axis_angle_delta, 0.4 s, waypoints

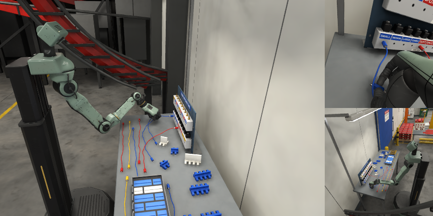R 669 263 21, 18 23 -96, 79 -61 0, 0, tips 22 41 129, 25 67 132, 8 54 76, -14 52 67. Base. Camera 387 -1327 885, 19 88 -43, 98 -21 1

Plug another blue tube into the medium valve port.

position: -0.6 0.4 -2.0; rotation: -0.18 -0.11 0.98 1.8; thumb: 0.0 0.6 -0.3; index: 0.1 -0.7 -0.4; middle: 0.0 -0.1 0.1; ring: 0.0 0.0 0.0
base: 0.0 0.0 0.0
